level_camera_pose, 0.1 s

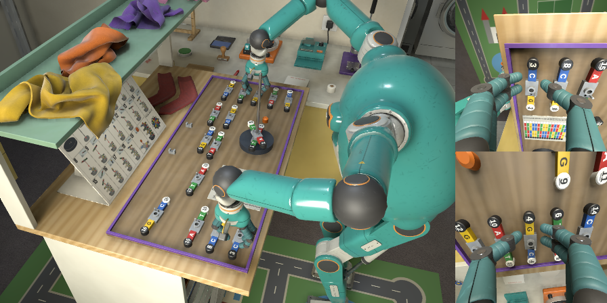R 111 866 1356, -2 100 9, -93 -5 36, 29, tips 0 -23 146, 12 22 147, -12 23 146. L 20 864 632, 8 99 7, -93 5 36, 29, tips 0 24 145, 12 -22 146, -12 -22 147. Base. Camera 930, 0 66 75, 100 0 0
R528716589498600509407495536029t500500500i500500500m500500500 L505716408508599507407505536029t500500500i500500500m500500500 B500500500

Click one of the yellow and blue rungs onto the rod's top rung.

L505717408508599507407505536029t500501500m500501500
